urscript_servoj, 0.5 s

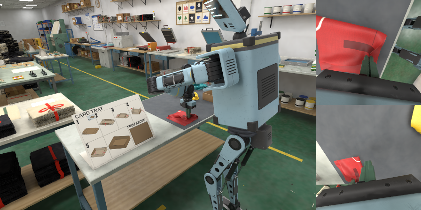R joints 73 21 -69 83 -107 91 57, 483 -70 928, -8 17 -98, -1 -99 -17, 0. L joints 82 28 -107 114 66 -74 1, 309 85 841, -4 -1 -100, -100 1 4, 2. Torso joints 505. Base. Camera -513 1046 1474, 71 -58 -40, -65 -76 -5
servoj([1.2795, 0.3655, -1.2042, 1.4535, -1.8757, 1.5840, 0.9962]) # right
rq_move(255) # right
servoj([1.4352, 0.4854, -1.8637, 1.9973, 1.1596, -1.2905, 0.0248]) # left
rq_move(251) # left
set_torso([0.505])
set_base([0.000, 0.000, 0.0000])

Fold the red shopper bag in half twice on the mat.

servoj([1.2821, 0.3681, -1.2025, 1.4578, -1.8752, 1.5855, 0.9973]) # right
servoj([1.4806, 0.4010, -1.8844, 1.9801, 1.1968, -1.3848, 0.0908]) # left
rq_move(244) # left
set_torso([0.504])
set_base([0.000, 0.000, 0.0006])
